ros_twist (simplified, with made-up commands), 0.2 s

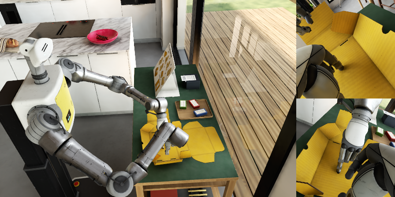R 610 -106 926, -24 0 -97, 18 98 -5, 16, tips 16 28 122, 17 74 123, 7 47 80, -11 43 71. L 606 45 834, 1 -1 -100, -1 100 -1, 72, tips 9 10 133, 16 -110 135, 7 -47 81, -11 -44 71. Base. Camera 469 -966 1967, 5 79 -61, 99 -11 -5

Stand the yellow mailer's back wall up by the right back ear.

right_twist: {linear: {x: 0.197, y: 0.000, z: 0.005}, angular: {x: 0.04, y: -0.41, z: 0.28}}
right_gripper: {position: 0.017}
right_thumb: {thumb_x: 0.000, thumb_y: 0.000, thumb_z: 0.000}
right_index: {index_x: 0.000, index_y: 0.000, index_z: 0.000}
right_middle: {middle_x: 0.000, middle_y: 0.000, middle_z: 0.000}
right_ring: {ring_x: 0.000, ring_y: 0.000, ring_z: 0.000}
left_twist: {linear: {x: 0.000, y: 0.000, z: 0.000}, angular: {x: 0.00, y: 0.00, z: 0.00}}
left_gripper: {position: 0.058}
left_thumb: {thumb_x: 0.000, thumb_y: 0.000, thumb_z: 0.000}
left_index: {index_x: 0.000, index_y: 0.000, index_z: 0.000}
left_middle: {middle_x: 0.000, middle_y: 0.000, middle_z: 0.000}
left_ring: {ring_x: 0.000, ring_y: 0.000, ring_z: 0.000}
cmd_vel: {linear: {x: 0.000, y: 0.000}, angular: {z: 0.00}}
